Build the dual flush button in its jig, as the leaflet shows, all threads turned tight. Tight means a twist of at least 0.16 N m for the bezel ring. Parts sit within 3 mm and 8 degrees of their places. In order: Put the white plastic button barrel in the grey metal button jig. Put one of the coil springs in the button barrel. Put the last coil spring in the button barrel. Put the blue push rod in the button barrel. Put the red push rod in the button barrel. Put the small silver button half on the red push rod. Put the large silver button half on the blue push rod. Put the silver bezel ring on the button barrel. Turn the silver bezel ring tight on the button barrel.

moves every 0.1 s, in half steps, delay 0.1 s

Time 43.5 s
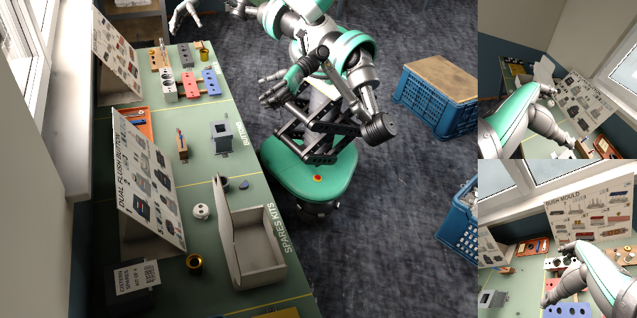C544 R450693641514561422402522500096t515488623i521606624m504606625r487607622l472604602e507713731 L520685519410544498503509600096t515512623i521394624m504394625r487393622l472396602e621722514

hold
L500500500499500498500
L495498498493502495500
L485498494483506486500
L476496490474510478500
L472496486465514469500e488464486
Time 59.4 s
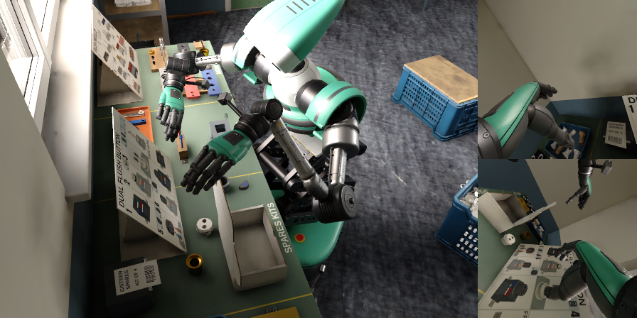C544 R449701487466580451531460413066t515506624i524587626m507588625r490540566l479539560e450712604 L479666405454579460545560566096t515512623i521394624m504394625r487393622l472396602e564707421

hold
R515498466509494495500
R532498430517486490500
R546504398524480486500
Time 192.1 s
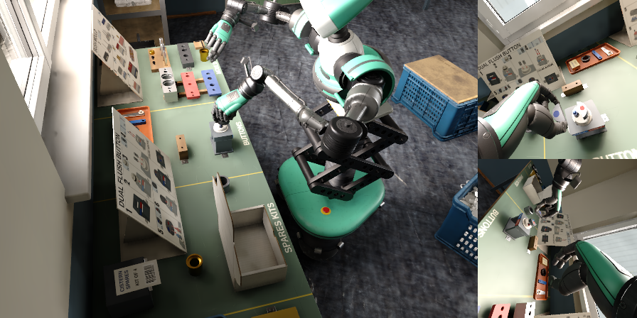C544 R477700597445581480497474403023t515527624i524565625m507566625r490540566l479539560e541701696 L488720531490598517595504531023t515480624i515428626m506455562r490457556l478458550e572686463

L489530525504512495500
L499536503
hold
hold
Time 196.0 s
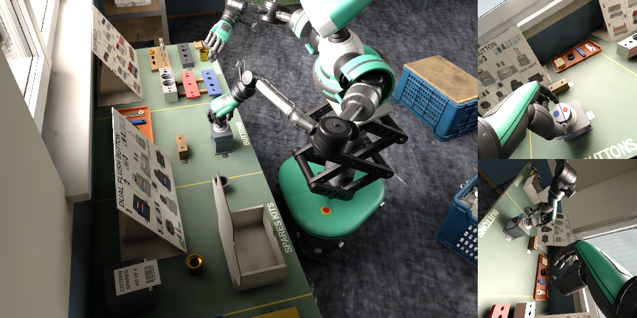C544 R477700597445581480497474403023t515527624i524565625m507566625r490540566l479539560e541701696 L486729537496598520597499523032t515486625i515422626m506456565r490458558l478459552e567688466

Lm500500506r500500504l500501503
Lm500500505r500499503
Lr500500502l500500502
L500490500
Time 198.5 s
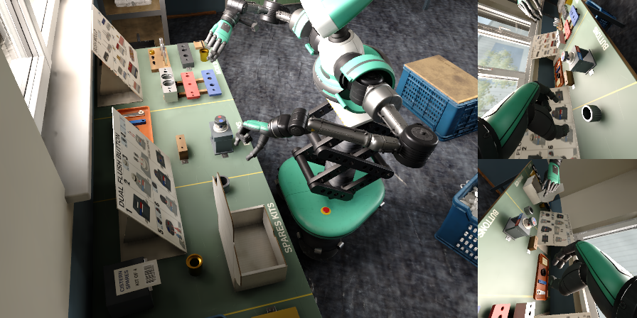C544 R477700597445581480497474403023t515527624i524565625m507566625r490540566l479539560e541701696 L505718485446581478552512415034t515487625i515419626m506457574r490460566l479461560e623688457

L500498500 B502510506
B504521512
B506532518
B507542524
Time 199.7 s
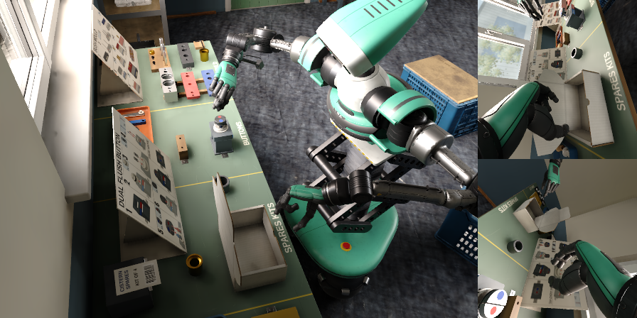C544 R486700516450581469517474405023t515527624i524565625m507566625r490540566l479539560e528701626 L535718412452581467568512428034t515487625i515419626m506457574r490460566l479461560e657688409

B510559534
B508551530
B507541524
B506531518
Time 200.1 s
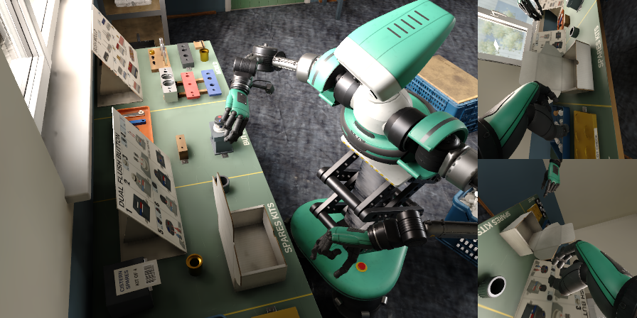C544 R496700478453581465526474407023t515527624i524565625m507566625r490540566l479539560e526701592 L555718380455581463575512435034t515487625i515419626m506457574r490460566l479461560e677688389

B504521512
hold
hold
hold
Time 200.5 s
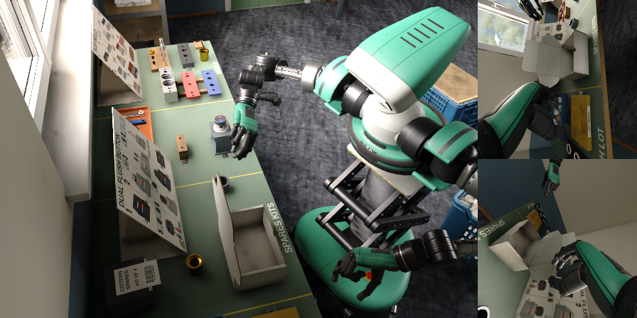C544 R501700464455581463530475408023t515527624i524565625m507566625r490540566l479539560e527701579 L564718368456581461577512438034t515487625i515419626m506457574r490460566l479461560e685688381

hold
hold
hold
hold
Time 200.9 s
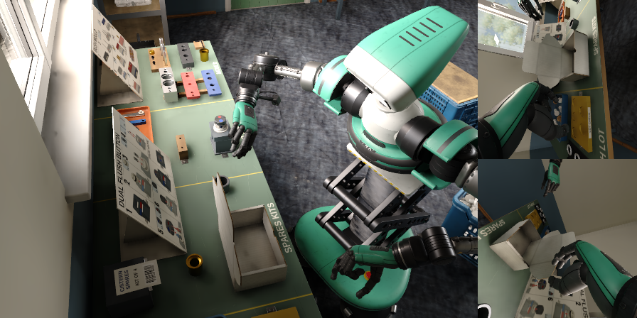C544 R500700465455581463530474408023t515527624i524565625m507566625r490540566l479539560e527701580 L563718369456581461577512438034t515487625i515419626m506457574r490460566l479461560e684688382

hold
R486528517504512486500t500497500i500503500m500503500
R473558529507526471500t500492500i500509500m500508500
R463582541511536459500t500487500i500514500m500513500
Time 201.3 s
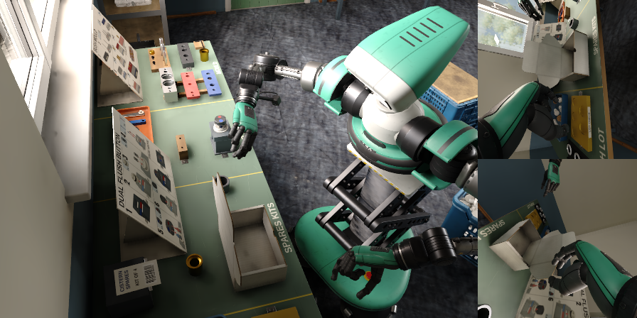C544 R500702466456583464526474407024t515527624i524566625m507567625r490540566l479539560e527701580 L564718369456581461577512438034t515487625i515419626m506457574r490460566l479461560e684688382

R460588543516542454500t500484500i500517500m500516500
R458590544521542452500t500482500i500517500m500517500
R461586540525540451500i500512500m500512500
R467586535525534459500
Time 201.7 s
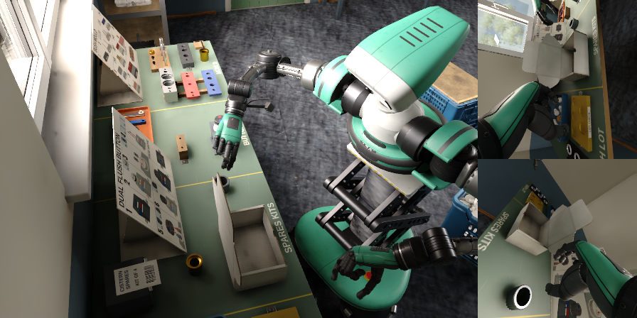C544 R492720475477596483493481402060t515510624i524585626m507585626r490540566l479539560e530701583 L564718369456581461577512438034t515487625i515419626m506457574r490460566l479461560e684688382

R474582526521528468500
R485574518513516481500
R495560507505506493500
R499534503
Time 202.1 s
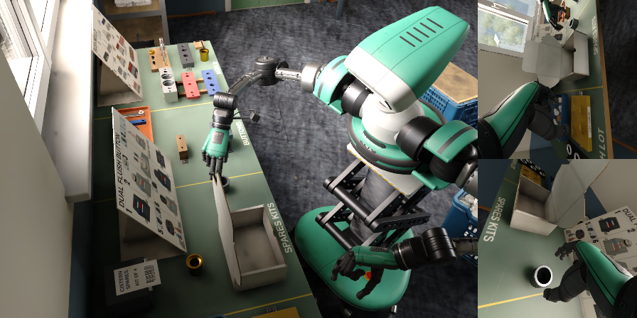C544 R487737481500600499471499404073t515502624i524591626m507591626r490540566l479539560e528706580 L563718369456581461577512438034t515487625i515419626m506457574r490460566l479461560e684688382

hold
hold
R502498499500500500500
hold
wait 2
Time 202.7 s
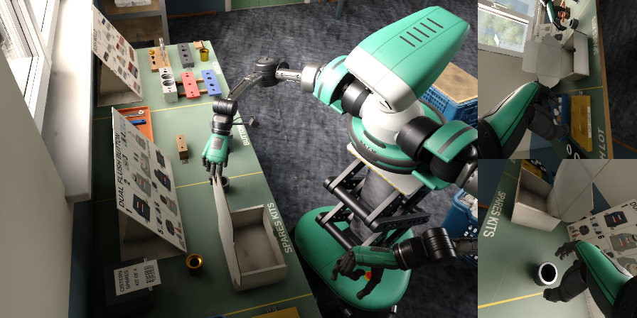C544 R487741481500600500471500404074t515502624i524591626m507591626r490540566l479539560e529707580 L564718369456581461577512438034t515487625i515419626m506457574r490460566l479461560e684688382

R501518497t500504500i500498500m500497500
R501536497t500505501i500499500m500499500
R501544497t500510500i500497500m500496499r500500498l500500498
R501538497t500501500i500501500m499500500r500499500l500500499
R502534499t500505500i500497500m500497500r500500499
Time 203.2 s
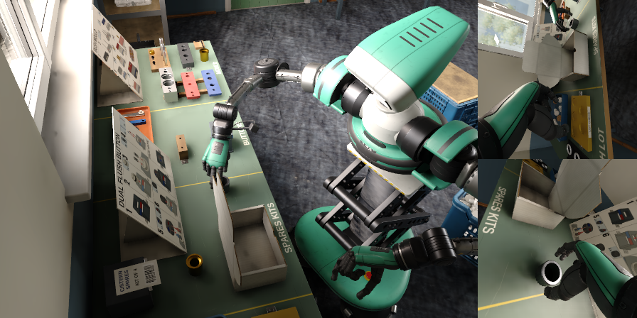C544 R487747481500600500471500404067t515508625i524590625m507589625r490540566l479539559e529708580 L563718369456581461577512438034t515487625i515419626m506457574r490460566l479461560e684688382

R500528500t500496500i500498500m500499500r500500501l500500501
R500516500t500497500m500499500
hold
hold
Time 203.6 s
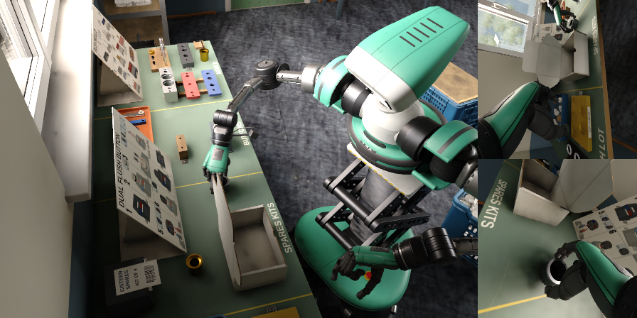C544 R488753481500600500471500404064t515508625i524587625m506587625r490540566l478539559e529710580 L564718369456581461577512438034t515487625i515419626m506457574r490460566l479461560e684688382

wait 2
Rt500503500i500498500m500497500
Rt500505500i500495500m500495500
Rm500495500
Rt500504500i500495500m500495500
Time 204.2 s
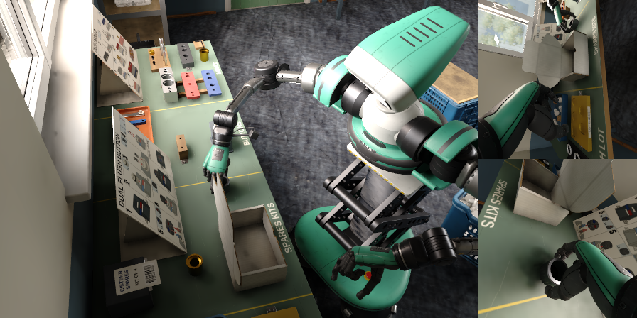C544 R488753481500600500471500404059t515510624i524584625m506583625r490540566l478539560e529710580 L564718369456581461577512438034t515487625i515419626m506457574r490460566l479461560e684688382

Rt500504500i500495500m500495500
Rt500504500i500495500m500495500
Rt500499500i500495500m501500500
Rt500501500i500499500m500499500
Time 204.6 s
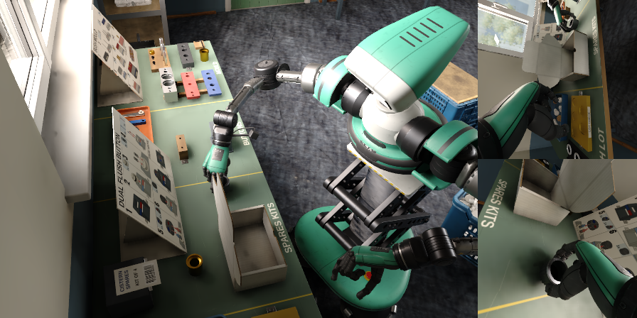C544 R488753481500600500471500404053t515511625i524579626m506579626r490540566l478539560e529710580 L564718369456581461577512438034t515487625i515419626m506457574r490460566l479461560e684688382

Rt500509499i500497499m500496499r500500499l501500499
Rt501518498i499494499m500492498r500500497l501500497
Rt501522497i499491499m500490498
Rr500500497l501500497
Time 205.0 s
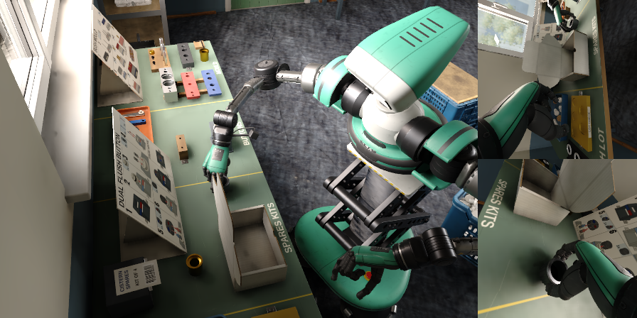C544 R488753481500600500471500404050t515513624i524578625m506579625r490540564l479539558e529710580 L564718369456581461577512438034t515487625i515419626m506457574r490460566l479461560e684688382

R500496500t501521497i499489499m499488498r500500497l501500497
R501478502
R500454504501498502500m500488497r500500497l500500498
R500428525501488506500m500489497r500501497l500500498
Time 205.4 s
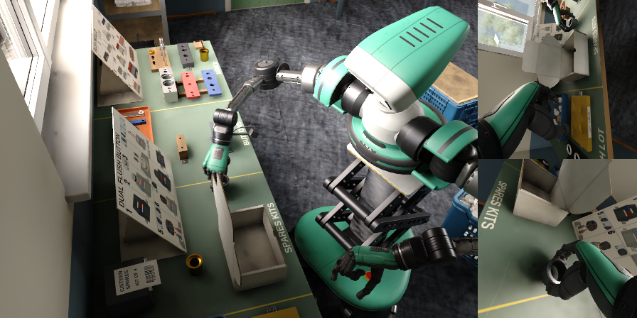C544 R487750481500600500471500404050t515513624i524578626m506578626r490540561l479539555e529709580 L563718369456581461577512438034t515487625i515419626m506457574r490460566l479461560e684688382

R500412546501474511500
R501400566500462516500
R502396577499456519500t502522496r500501498l500501499
R502394586501452518500
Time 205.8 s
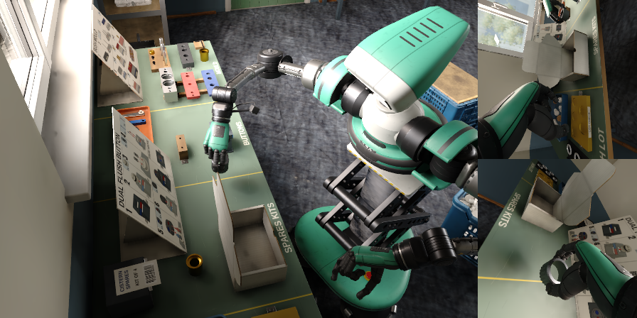C544 R487730493489599499494498400050t515513624i524577626m506578625r490541558l479539553e534697588 L563718369456581461577512438034t515487625i515419626m506457574r490460566l479461560e684688382

R502400593502448515500
R500412601502440508500r499501499l500501499
R497428609504436500500
R496454615509434491500
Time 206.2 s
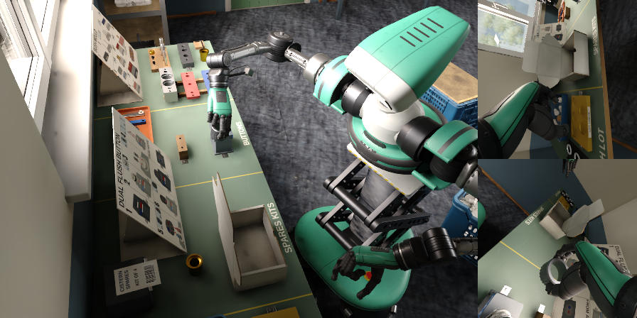C544 R487713510483598495528500404049t515513624i524578626m506578625r490542557l478541551e539688594 L564718369456581461577512438034t515487625i515419626m506457574r490460566l479461560e684688382

R495478610511436482500e470532475
R497500589512446480500
R498510565512458484500
R498516554511466487500e479514480
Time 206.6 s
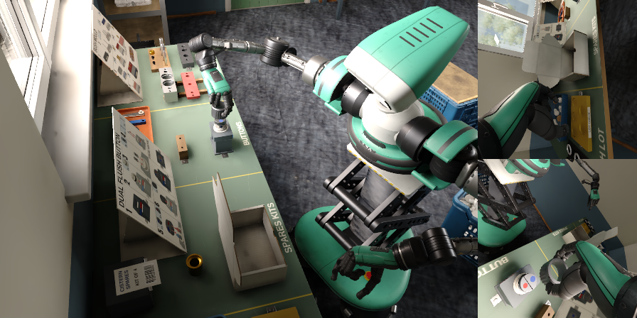C544 R487709530494600496563501423049t515513624i524578626m506578625r490542556l478541551e535691590 L563718369456581461577512438034t515487625i515419626m506457574r490460566l479461560e684688382

R498526542509476491500e494498494
R500542525506488494500e506492506
R501542511503496498500
R501524502
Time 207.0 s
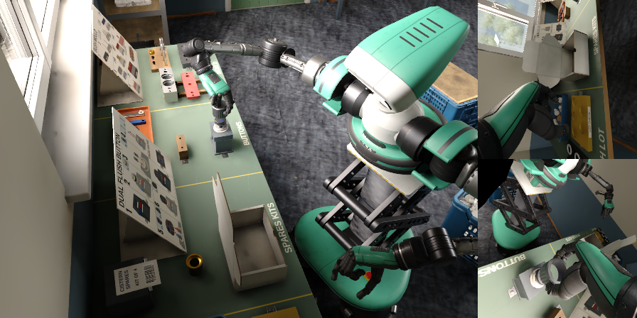C544 R486716537500600500574500432049t515513624i524578626m506578625r490542556l478541551e534692589 L564717369456581461577512438034t515487625i515419626m506457574r490460566l479461560e684688382

R500506500500500500500
hold
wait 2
R496502497
R493506495
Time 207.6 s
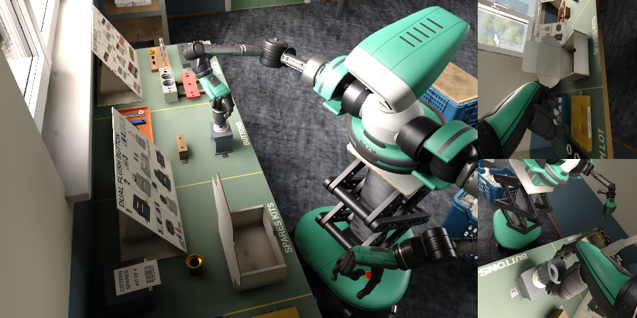C544 R486718537500600500574500433049t515513624i524578626m506578625r490542556l478541551e534692589 L564718369456581461577512438034t515487625i515419626m506457574r490460566l479461560e684688382

R494510497
R497514499
R500518500
R501520502
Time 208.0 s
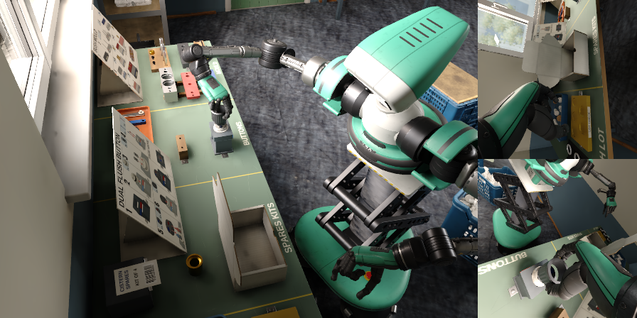C544 R485720536500600500574500433049t515513624i524578626m506578625r490542556l478541551e534693589 L563718369456581461577512438034t515487625i515419626m506457574r490460566l479461560e684688382

R501520502
R500520500
R500518500
R500516500
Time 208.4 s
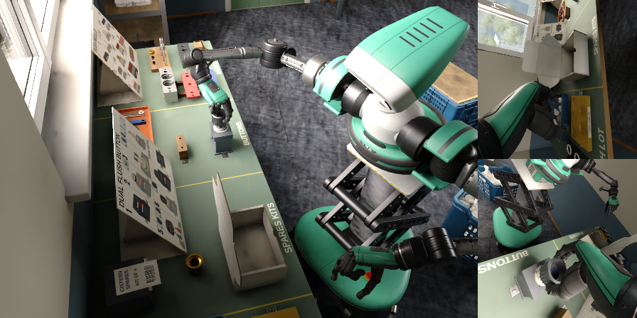C544 R485724536500600500574500433049t515513624i524578626m506578625r490542556l478541551e534692590 L563718369456581461577512438034t515487625i515419626m506457574r490460566l479461560e684688382

R500510500
hold
hold
hold
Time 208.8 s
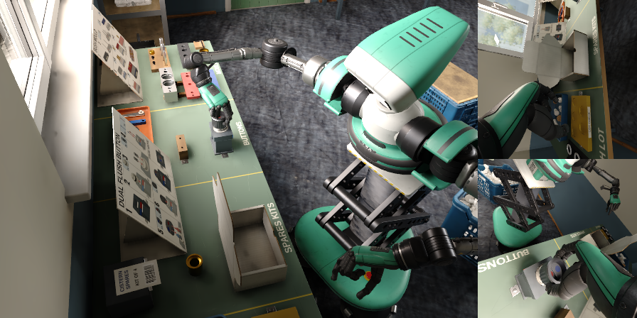C544 R485726536500600500574500433049t515513624i524578626m506578625r490542556l478541551e535693590 L564718369456581461577512438034t515487625i515419626m506457574r490460566l479461560e684688382

hold
hold
R503504501
R503508501
R503510501
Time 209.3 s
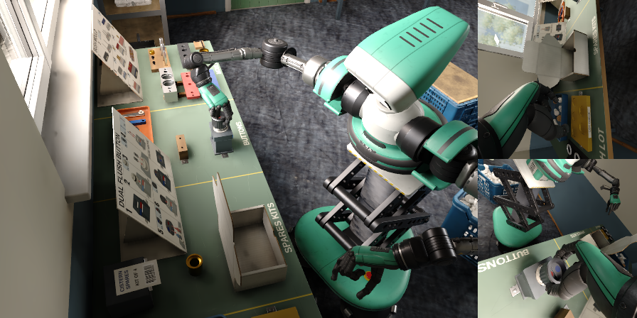C544 R485726536500600500574500433049t515513624i524578626m506578625r490542556l478541551e535692590 L564718369456581461577512438034t515487625i515419626m506457574r490460566l479461560e684688382

R500510500
R500510500
R500510500t500521496r500501499l500501500
hold
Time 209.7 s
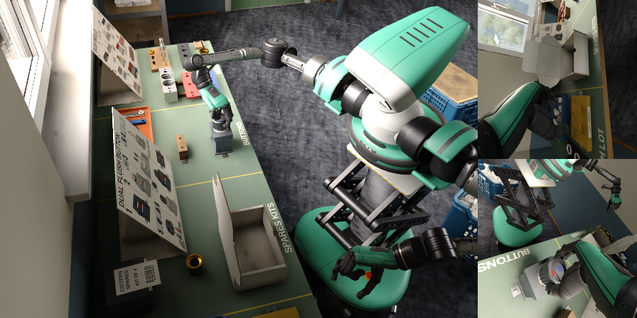C544 R486729536500600500574500433049t516513624i524578626m506578625r490542556l478541551e535692590 L564718369456581461577512438034t515487625i515419626m506457574r490460566l479461560e684688382

R500500500
hold
hold
hold
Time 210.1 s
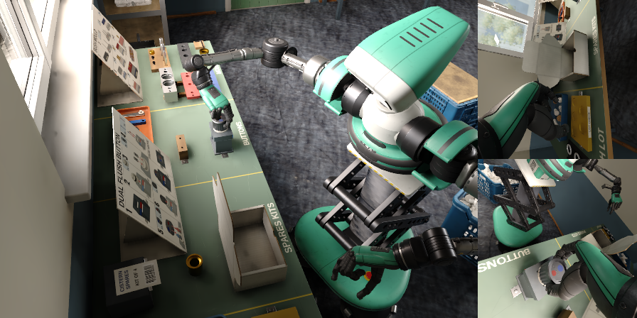C544 R486729536500600500574500433050t515513624i524578626m506578625r490543556l478542551e535692590 L564718369456581461577512438034t515487625i515419626m506457574r490460566l479461560e684688382

hold
hold
R499500498500516500500
R497500499500538500500
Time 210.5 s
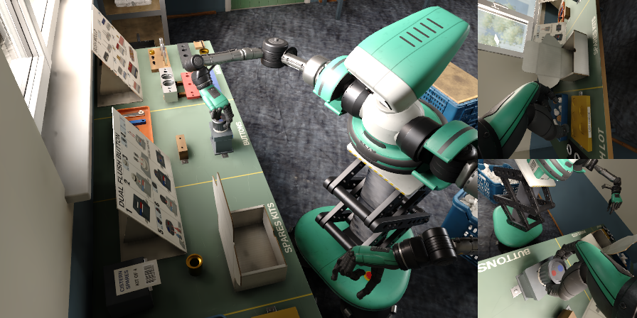C544 R486729536500600500574500433049t515513624i524578626m506578625r490543556l478542551e535692590 L564718369456581461577512438034t515487625i515419626m506457574r490460566l479461560e684688382

R498498501501570502500
R498500501499596503500
R498498501499612503500t500520497m500490497
R497498504498616501500
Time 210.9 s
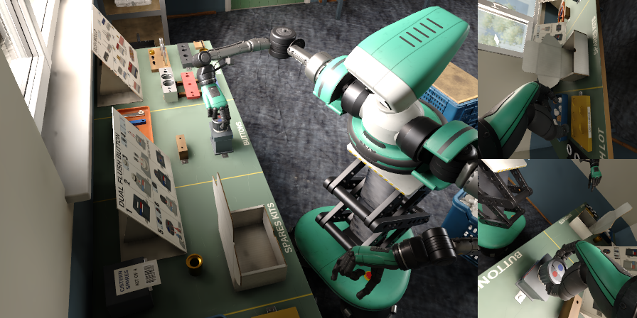C544 R486729536500600501539501408049t515513624i524578626m506578625r490543556l478542551e545682597 L563718369456581461577512438034t515487625i515419626m506457574r490460566l479461560e684688382

R497496504498616501500
R499496503499614503500
R499496503499610503500
R499494503499604503500
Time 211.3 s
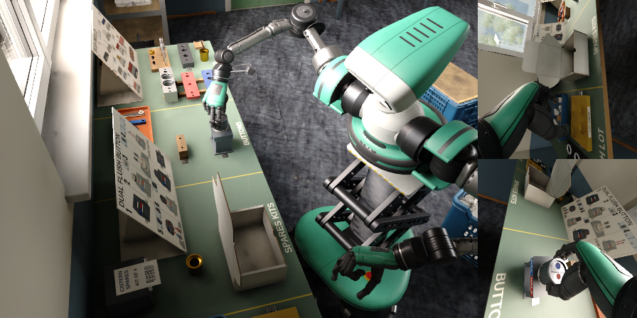C544 R486729536501600501460501408050t515514624i524578626m507579625r490543556l478542551e562664601 L564718369456581461577512438034t515487625i515419626m506457574r490460566l479461560e684688382

R498494501499584503500
R500496496499562503500
R500496496499548503500
R501498497501544502500e498430419
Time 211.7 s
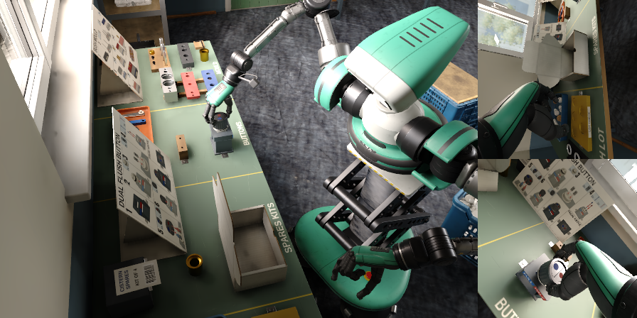C544 R486729536501600500413501451050t514513624i524577626m507579625r490543556l478542551e569636583 L564718369456581461577512438034t515487625i515419626m506457574r490460566l479461560e684688382

R499498498500542500500t503520497i498491498e497466458
R499500498498548501500e496488484
R498500501498560501500e490498494
R498498501498566501500e483514510
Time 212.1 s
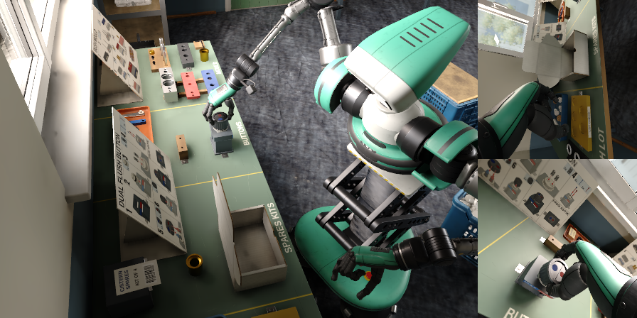C544 R486729536501600500403501476050t514513624i523577625m506578625r490543556l478542551e568631578 L564717369456581461577512438034t515487625i515419626m506457574r490460566l479461560e684688382

R497498499498574501500e467534528
R499500498498590501500e439558539
R499500498500606500500e410574532
R500500500500614500500
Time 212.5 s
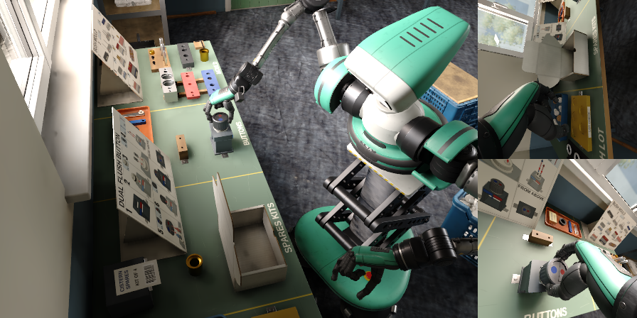C544 R486729536500600499404500527050t514513624i523577625m506578625r490543556l478542551e561637582 L564718369456581461577512438034t515487625i515419626m506457574r490460566l479461560e684688382

R500500500499616498500
R502500499499616498500e420500428
R503500498499616498500
R503502498499616498500
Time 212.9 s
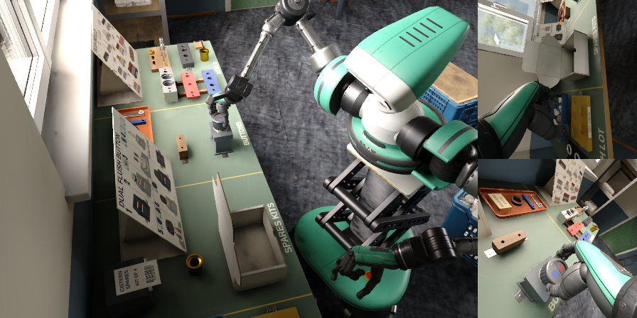C544 R485729536499600499452500588050t514513624i523577625m506578625r490543556l478542551e544643576 L563718369456581461577512438034t515487625i515419626m506457574r490460566l479461560e684688382

R503502496499606498500
R503500496497568499500
R503500496497528499500
R503500496
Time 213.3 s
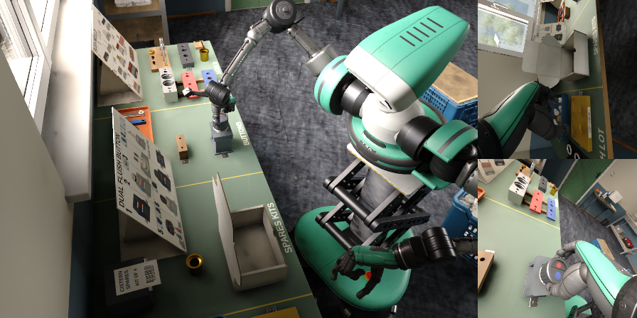C544 R485729537499600501518499598050t514514624i523579625m506580625r490543556l478542551e534644565 L563718369456581461577512438034t515487625i515419626m506457574r490460566l479461560e684688382

hold
R500500500500500500500
hold
hold
